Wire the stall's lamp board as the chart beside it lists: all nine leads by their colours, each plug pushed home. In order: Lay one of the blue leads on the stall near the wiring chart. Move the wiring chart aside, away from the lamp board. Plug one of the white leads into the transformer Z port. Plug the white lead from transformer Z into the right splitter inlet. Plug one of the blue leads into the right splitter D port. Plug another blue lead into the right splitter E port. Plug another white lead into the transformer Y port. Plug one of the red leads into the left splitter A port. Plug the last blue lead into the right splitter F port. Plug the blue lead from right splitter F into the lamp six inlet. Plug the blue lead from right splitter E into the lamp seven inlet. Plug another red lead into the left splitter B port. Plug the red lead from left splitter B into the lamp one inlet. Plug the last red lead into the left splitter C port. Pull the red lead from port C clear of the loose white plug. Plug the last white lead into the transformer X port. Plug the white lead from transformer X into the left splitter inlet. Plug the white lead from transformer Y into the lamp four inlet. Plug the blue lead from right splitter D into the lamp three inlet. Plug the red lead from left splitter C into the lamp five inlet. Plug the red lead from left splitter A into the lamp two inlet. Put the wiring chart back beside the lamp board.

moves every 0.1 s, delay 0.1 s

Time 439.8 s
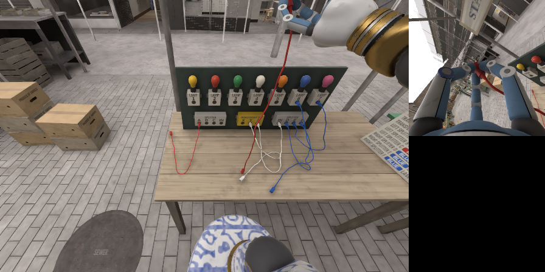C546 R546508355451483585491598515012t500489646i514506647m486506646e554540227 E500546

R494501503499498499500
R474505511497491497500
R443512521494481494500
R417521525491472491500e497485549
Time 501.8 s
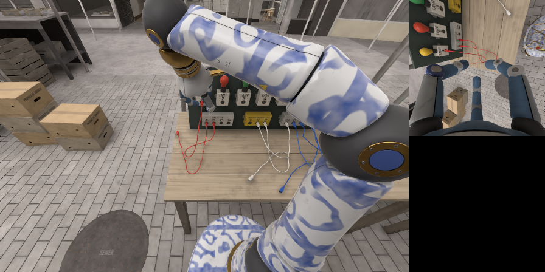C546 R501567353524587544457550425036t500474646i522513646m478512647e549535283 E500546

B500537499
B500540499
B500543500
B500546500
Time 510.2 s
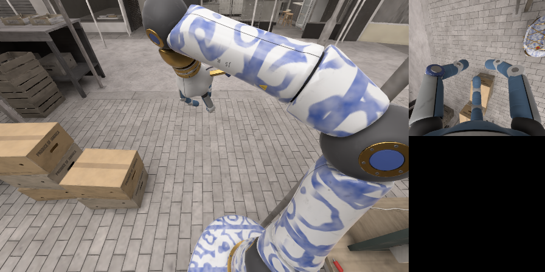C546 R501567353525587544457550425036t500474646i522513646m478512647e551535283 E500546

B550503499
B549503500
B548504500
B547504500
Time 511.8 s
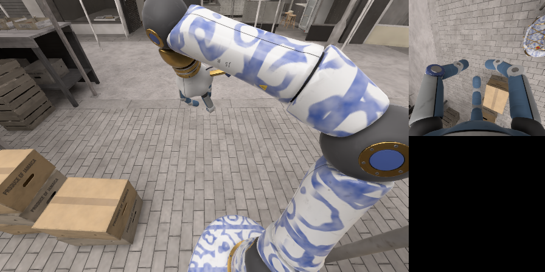C546 R501567353524587544457550425036t500474646i522513646m478512647e551535284 E500546

B528502500
B526502499
B524502499
B523502500
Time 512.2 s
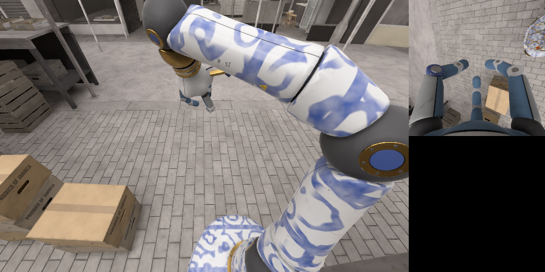C546 R501567353525587544457550425036t500474646i522513646m478512647e551535284 E500546

B521502500
B518501500
B516501500
B514501500
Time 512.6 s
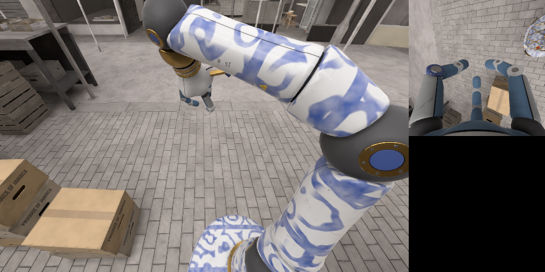C546 R501567353525587544457550425036t500474646i522513646m478512647e551535283 E500546

B512501500
B510501500
B508500500
B506500500
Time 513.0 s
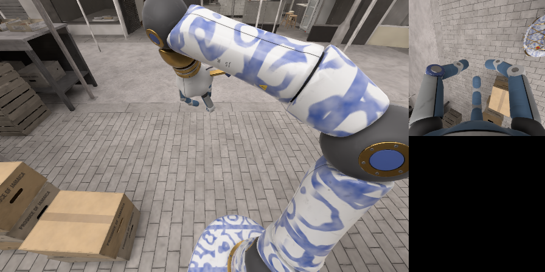C546 R501567353525587544457550425036t500474646i522513646m478512647e551535283 E500546

B504500500
hold
hold
hold
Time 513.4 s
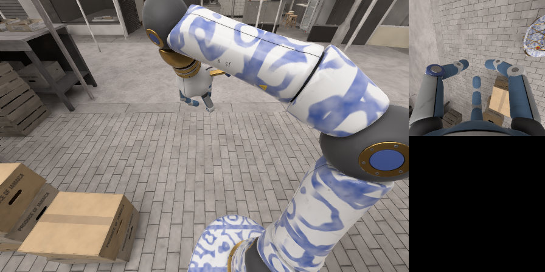C546 R501567353525587544457550425036t500474646i522513646m478512647e551535283 E500546

E493499
E474496
E444492
E411487
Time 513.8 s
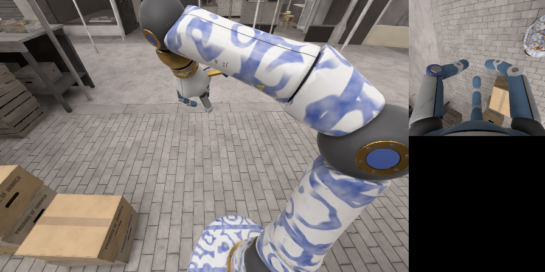C545 R494567352522587545461550423036t500474646i522513646m478512647e548536285 E497545

E381483
E358479
E345477
E342477
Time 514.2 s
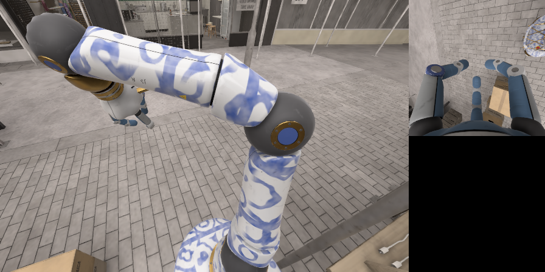C540 R429569328494587550509550414036t500474646i522513646m478512647e510537301 E464540

E349478
E367480
E394484
E429489
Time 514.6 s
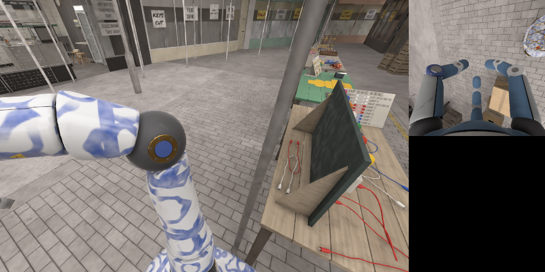C536 R388570277469587540552550431036t500474646i522513646m478512647e472539295 E433536

hold
hold
hold
hold
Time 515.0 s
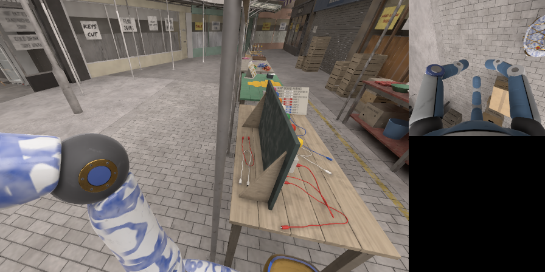C534 R381571255463587534564550441036t500474646i522513646m478512647e460540289 E423534

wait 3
E507501
E526504
E556509
E589514
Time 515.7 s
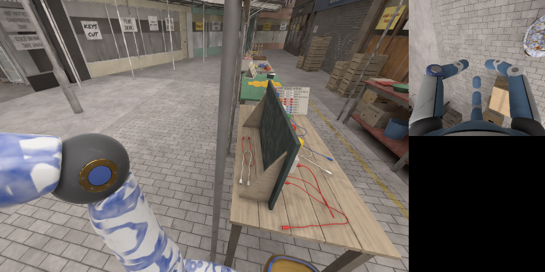C534 R382571261464587535561550438036t500474646i522513646m478512647e463539291 E426535

E619518
E642521
E655523
E658523
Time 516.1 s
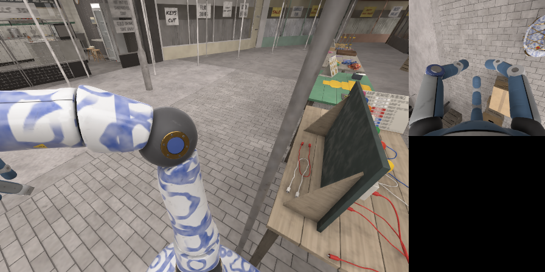C539 R412569313485587548524550417036t500474646i522513646m478512647e497538302 E454539

E650522
E633519
E606516
E571511
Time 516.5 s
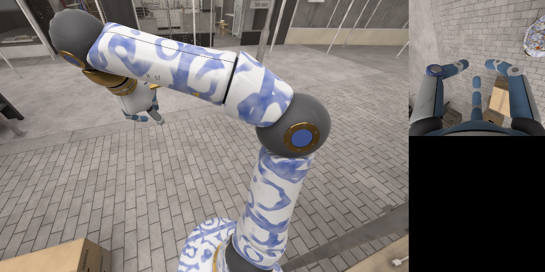C544 R478567350516587548471550418036t500474646i522513646m478512647e540536291 E489544

hold
hold
hold
hold
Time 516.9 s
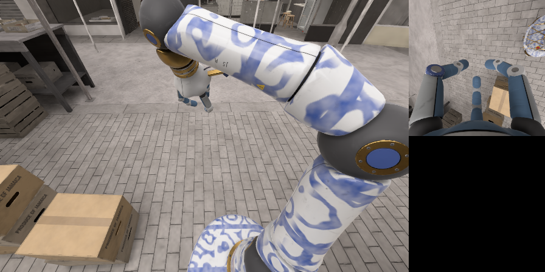C546 R500567353524587544457550425036t500474646i522513646m478512647e551535283 E500546

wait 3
B501500498
B504501494
B508501487
B513501479
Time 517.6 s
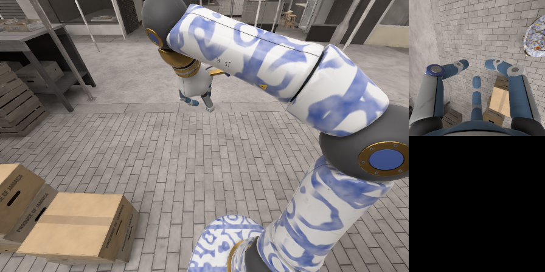C546 R500567353524586544457550425036t500474646i522513646m478512647e551535284 E500546

B518502472
B522503465
B526503458
B530502451
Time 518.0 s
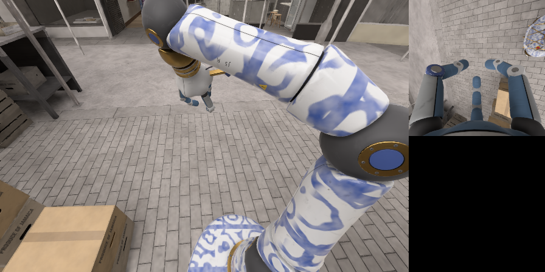C546 R501567353525586544457550425036t500474646i522513646m478512647e552535284 E500546

B534503446
B537503440
B540503435
B543503431
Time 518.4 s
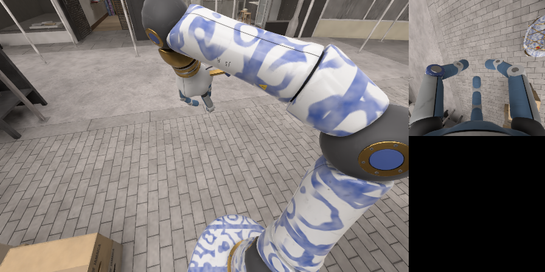C546 R501567353525586544457550425036t500474646i522513646m478512647e552535285 E500546

B546503427
B548503424
B549503421
B550504419
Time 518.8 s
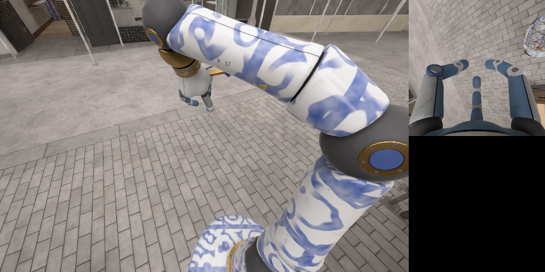C546 R501567353524587544457550425036t500474646i522513646m478512647e552535285 E500546

B551504418
B551503418
B551503418
B551503419
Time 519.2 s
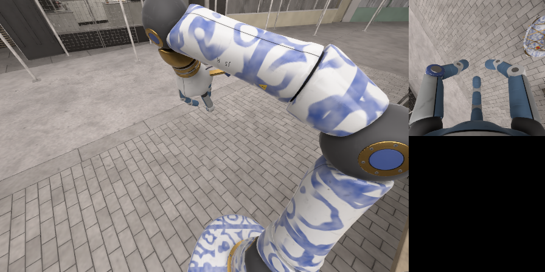C546 R501567353525587544457550425036t500474646i522513646m478512647e552535285 E500546

B550503420
B548503422
B546503425
B545503429
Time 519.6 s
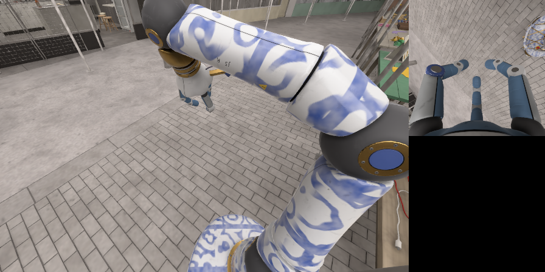C546 R501567353524587544457550425036t500474646i522513646m478512647e551535283 E500546

B542503433
B539503437
B535503442
B532503448
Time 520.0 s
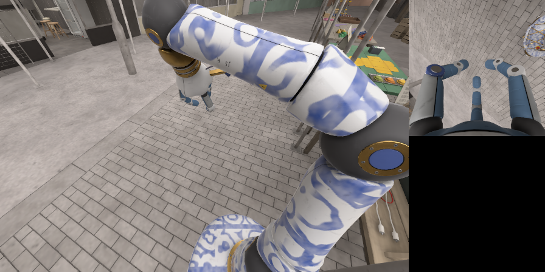C546 R500567353524587544457550425036t500474646i522513646m478512647e551535283 E500546

B528503455
B525503461
B520502468
B516502475
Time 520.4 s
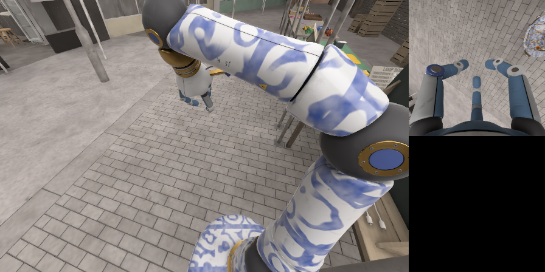C546 R501567353524587544457550425036t500474646i522513646m478512647e551535283 E500546

B511501482
B506501490
B503501495
B504502494
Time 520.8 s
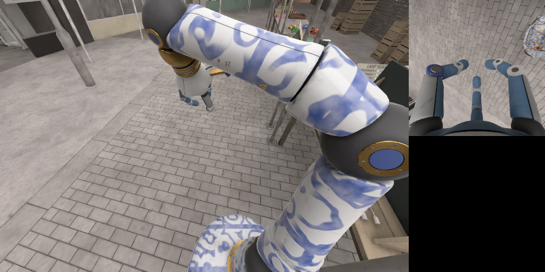C546 R500567353524587544457550425036t500474646i522513646m478512647e551535283 E500546

B508504487
B512507479
B517510470
B522513463
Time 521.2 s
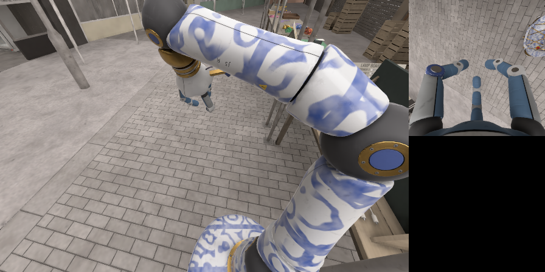C546 R501567353524587544457550425036t500474646i522513646m478512647e551535284 E500546

B527515455
B531517448
B535518441
B538520435
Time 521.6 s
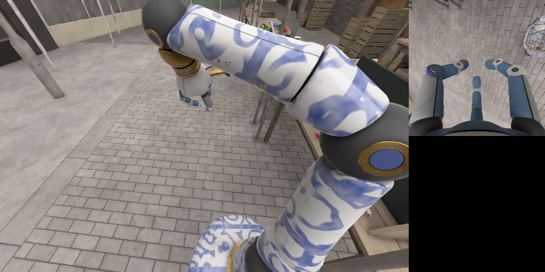C546 R501567353524586544457550425036t500474646i522513646m478512647e551535283 E500546

B542522430
B545523425
B548524421
B549525418
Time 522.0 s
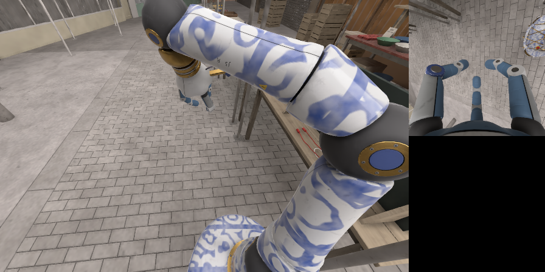C546 R501567353525586544457550425036t500474646i522513646m478512647e551535285 E500546

B551526416
B552526414
B552526413
B552526413
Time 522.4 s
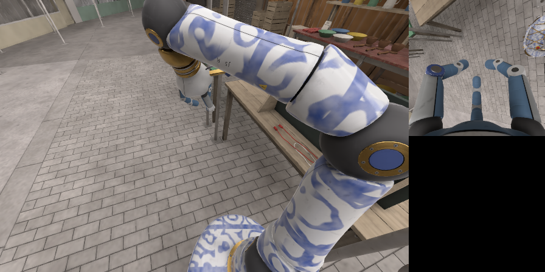C546 R501567353524587544457550425036t500474646i522513646m478512647e551535285 E500546

B552526414
B551526416
B549525418
B547524421
